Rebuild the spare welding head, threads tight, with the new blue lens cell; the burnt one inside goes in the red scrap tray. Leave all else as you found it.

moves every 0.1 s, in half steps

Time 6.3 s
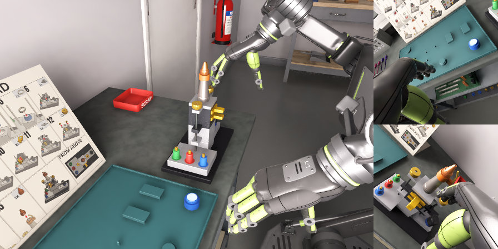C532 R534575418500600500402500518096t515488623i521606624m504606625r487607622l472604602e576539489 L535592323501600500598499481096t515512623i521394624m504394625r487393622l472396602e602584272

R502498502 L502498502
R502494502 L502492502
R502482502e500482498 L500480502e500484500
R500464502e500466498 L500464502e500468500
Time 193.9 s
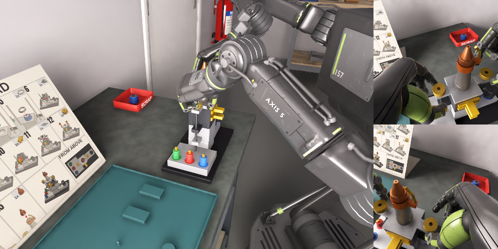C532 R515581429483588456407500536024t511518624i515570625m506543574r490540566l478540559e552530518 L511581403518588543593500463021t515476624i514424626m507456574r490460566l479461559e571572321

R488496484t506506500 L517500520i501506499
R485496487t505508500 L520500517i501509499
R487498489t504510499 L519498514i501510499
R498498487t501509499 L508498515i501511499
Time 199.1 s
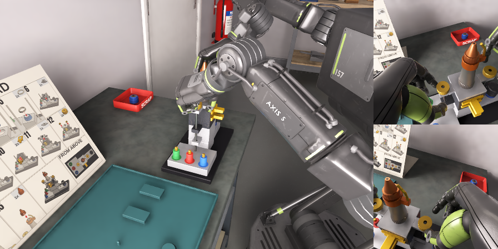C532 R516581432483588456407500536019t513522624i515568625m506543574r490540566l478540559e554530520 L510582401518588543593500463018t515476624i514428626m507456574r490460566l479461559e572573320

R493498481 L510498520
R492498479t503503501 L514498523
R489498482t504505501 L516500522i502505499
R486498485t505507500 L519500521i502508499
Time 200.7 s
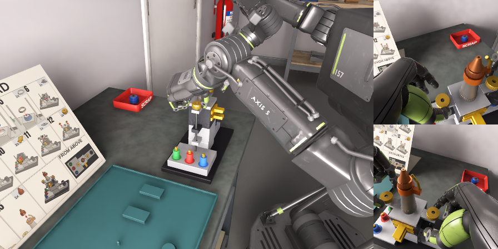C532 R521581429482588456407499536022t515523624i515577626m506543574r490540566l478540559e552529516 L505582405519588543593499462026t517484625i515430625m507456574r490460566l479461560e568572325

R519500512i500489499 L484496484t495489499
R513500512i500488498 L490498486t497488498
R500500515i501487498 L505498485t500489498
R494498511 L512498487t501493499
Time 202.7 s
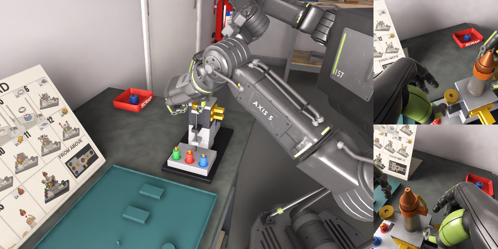C532 R512581426483588456407500536016t518525624i515570625m506543574r490540566l478540559e550530514 L504582401518588543593499462018t515477624i515430625m507456574r490460566l479461559e569572323

R525496487t500505499
R542496488t498499500
R542498494t497496500
R525498506
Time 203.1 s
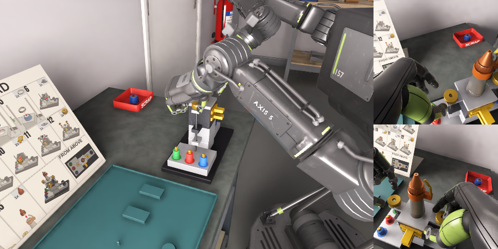C532 R519581424483588456407500536016t516525624i515570625m506543574r490540566l478540559e549529512 L504582401518588543593499462018t515477624i515430625m507456574r490460566l479461560e569572323

R514498515e510494509
R510498520
R512500523
R516500522i499495499
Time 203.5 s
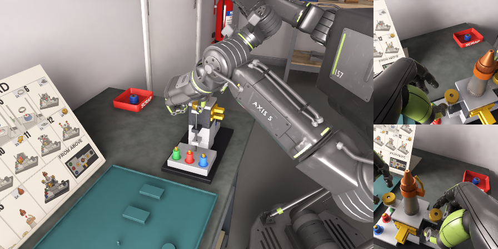C532 R520581428483588456407500536021t515524624i516576626m506543574r490540566l478540559e551528515 L504582401518588543593499462018t515477624i515430625m507456574r490460566l479461560e569572323

R519498519i499493499
R521498513i499491499
R513500511i500489499
R500500513i501489498
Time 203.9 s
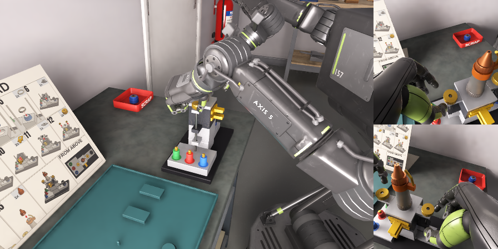C532 R523581431483588456407500536018t515524624i514571626m506543574r490540566l478540559e553529518 L504582401518588543593499462018t515477624i515430625m507456574r490460566l479461560e569572323

R481500513i501491498
R463498511i500496499
R463498503i500502501
R477498493i500504501
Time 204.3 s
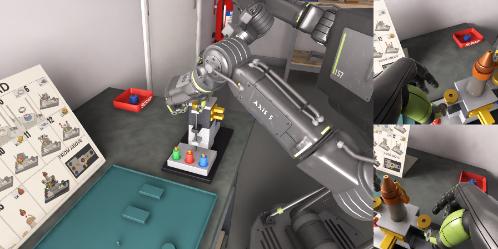C532 R516581433483588456407500536017t514523624i515567625m506543574r490540566l478540559e554531521 L504582401518588543593499462018t515477624i515430625m507456574r490460566l479461560e569572323

R490498484i500504501
R493498481
R490498478t504503500
R488498479
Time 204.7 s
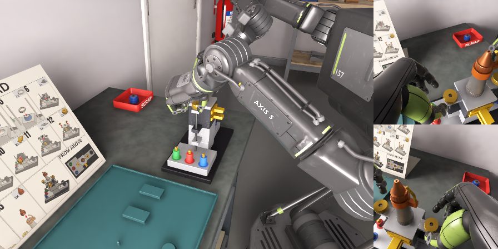C532 R515581429483588456407500536024t512518624i515570625m506543574r490540566l478540559e552530517 L504582401518588543593499462018t515477624i515430625m507456574r490460566l479461560e569572323

R486498483t506507500
R485496489t505509500
R491496489t502509500
R506498487t500507499
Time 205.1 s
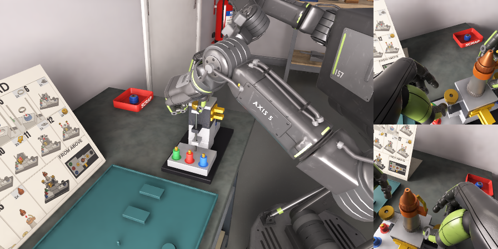C532 R512581426483588456407500536016t518526625i515570625m506543574r490540566l478540559e550530514 L504582401518588543593499462018t515477624i515430625m507456574r490460566l479461559e569572323

R525498487t498502499
R542498488t498498500
R542498494t498496500e501488492
R527498507 Le498494499
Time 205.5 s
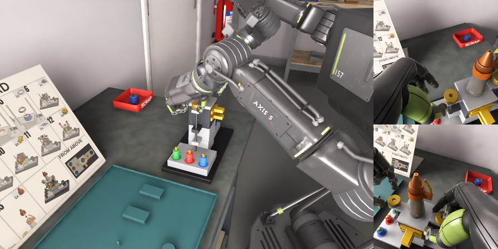C532 R519581424483588456407500536017t516525624i515570625m506543574r490540566l478540559e549529512 L504582401518588543593499462018t515477624i515430625m507456574r490460566l479461560e569572323

R514498515t499498500
R510498520
R512498523
R516498522i499495499
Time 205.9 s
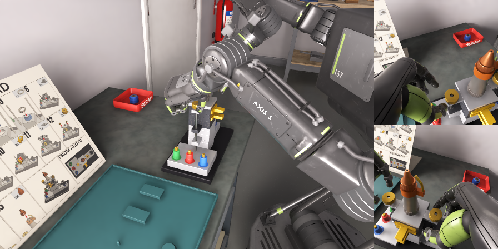C532 R520581428483588456407500536022t515523624i515576626m506543574r490540566l478540559e551528515 L504582401518588543593499462018t515477624i515430625m507456574r490460566l479461559e569571323

R519498519i499492499
R521500513i500490498
R513500511i501489498
R500498513i501489498
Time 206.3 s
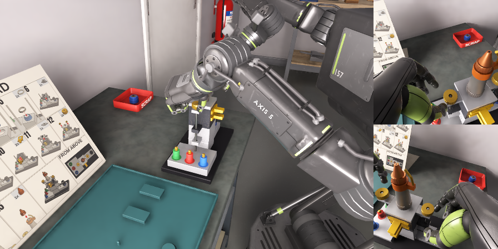C532 R523581431483588456407500536019t515523624i515570625m506543574r490540566l478540559e553529518 L504582401518588543593499462018t515477624i515430625m507456574r490460566l479461559e569571323

R493498510i501492499
R494498506i500496500
Ri500502501
Ri500504501
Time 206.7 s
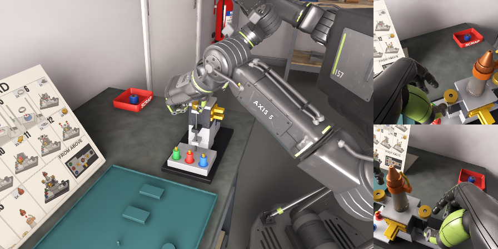C532 R522581432483588456407500536017t515523624i515567625m506543574r490540566l478540559e554530520 L504582401518588543593499462018t515477624i515430625m507456574r490460566l479461560e569571323

Ri500504501
R491498501 L513498498
R471498505 L533498494
R466498502 L539498498
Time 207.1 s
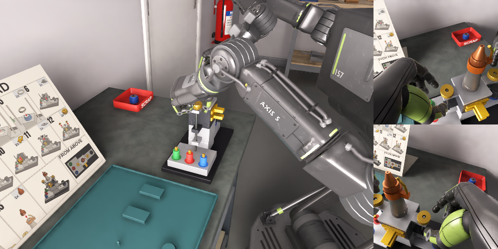C532 R518581433483588456407500536018t515523624i516570626m506543574r490540566l478540559e554530521 L508582400518588543593499462018t515477624i515430625m507456574r490460566l479461559e571572321

R478498491 L525496506
R490498484 L514498515
R493498481 L512498521
R491498481t504503500 L514498523
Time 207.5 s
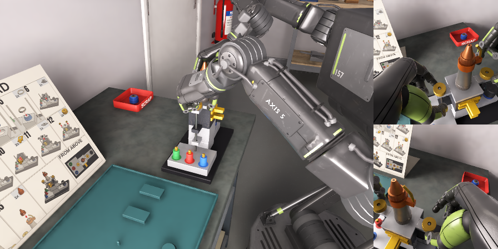C532 R515581430483588456407500536023t511519624i516570626m506543574r490540566l478540559e553530519 L511582403518588543593500463021t515477624i514424626m507456574r490460566l479461560e571572320

R489498482t505505500 L514500521i501506500
R486498483t506507500 L517500518i502508500
R483498486t505510500 L520500515i502510499
R491498489t502510499 L513498512i501511499
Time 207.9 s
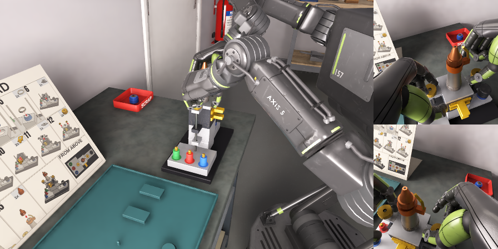C532 R512581426483588456407500536020t518522625i516570626m506543574r490540566l478540559e551530515 L513582407518588543593500462021t515477624i516427626m507456574r490460566l479461560e571573321

R507498485 L500498515i501510498
R512498487t499505499 L481498515i500507499
Rt498499500 L463500511i499500500
R504498499t498496500 L463500505i499496501
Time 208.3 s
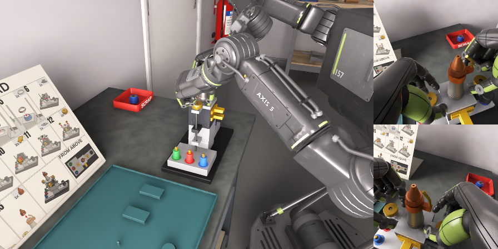C532 R513581425483588456407500536015t517527624i516570626m506543574r490540566l478540559e549530512 L508582409519588543593499462017t515477624i515434625m507456574r490460566l479461560e568572325

Rt498496500 L479498493i499495501
L492496485
L492496479t499498500
L490498478
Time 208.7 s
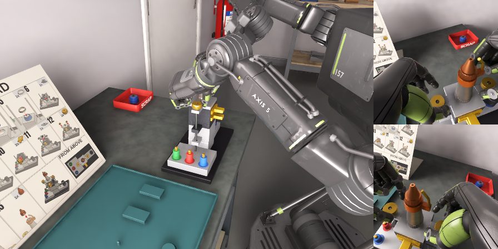C532 R514581425483588456407500536018t515524624i516570626m506543574r490540566l478540559e549530513 L506582407519588543593499462023t518481625i515430626m507456574r490460566l479461560e567572326

L488500477t496495499
L485500481t495492499
L483498482t494490498
L488498484t495488498
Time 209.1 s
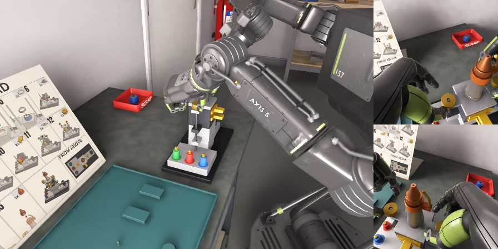C532 R513581424483588456407500536018t515524624i516570626m506543574r490540566l478540559e549530513 L503582403518588543593499462020t513478624i515430626m507456574r490460566l479461560e568572325

L504498487t499489498
L514496490t501497500
L511496493t502502501
Lt502505501
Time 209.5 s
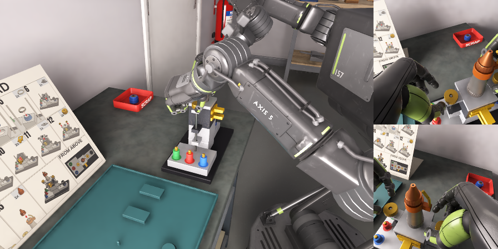C532 R514581425483588456407500536018t515524624i516570626m506543574r490540566l478540559e549530513 L504582401518588543593499462015t514474624i515430626m507456574r490460566l479461560e569572323

L502498501t502504501
hold
hold
hold
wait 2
